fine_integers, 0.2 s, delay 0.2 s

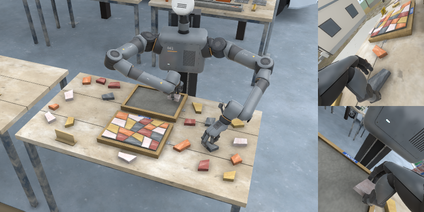R 243 -19 49, 0 -1 -100, -98 21 0, 41, tips 17 15 124, 26 72 125, 6 73 125, -13 42 57. L 578 216 16, -1 0 -100, -64 77 1, 63, tips 17 -7 124, 27 -87 125, 6 -87 125, -13 -40 67. Base. Camera 1768 129 1190, -77 -12 -63, -16 99 0
24316,-1870,4889,19744,-24389,112,4142,1672,1452,12360,2583,7227,12497,560,7261,12501,-1346,4198,5714,57814,21644,1556,10628,-29502,-89,6274,1705,-736,12383,2719,-8662,12456,560,-8660,12458,-1313,-4045,6656,0,0,0

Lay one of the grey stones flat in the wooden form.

24154,-1231,4634,19563,-24646,-21,2654,1785,3174,12121,2491,6405,12350,560,6338,12266,-1341,4243,5665,57789,21587,1594,10627,-29502,-88,6298,1714,-704,12382,2712,-8684,12455,560,-8681,12461,-1295,-4002,6656,1,0,3
